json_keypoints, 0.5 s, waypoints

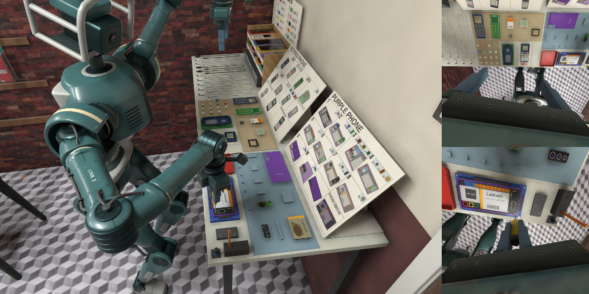R 398 -214 105, 0 0 -100, 57 -82 0, 13. L 381 263 401, 0 0 -100, 0 -100 0, 110. Base. Camera 488 -760 776, -9 75 -65, 99 11 -2
{"right": {"points": [398.5, -213.3, 225.0, 389.0, -200.1, 105.0, 407.8, -227.0, 105.0]}, "left": {"points": [381.4, 263.2, 520.7, 381.4, 198.2, 400.7, 381.4, 328.2, 400.6]}, "base": [0.0, 0.0, 0.000]}

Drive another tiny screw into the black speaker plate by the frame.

{"right": {"points": [398.4, -213.3, 217.0, 392.7, -205.3, 97.0, 404.1, -221.7, 97.0]}, "left": {"points": [381.5, 263.3, 521.0, 381.5, 198.2, 401.0, 381.4, 328.2, 401.0]}, "base": [-0.2, 0.0, 0.000]}
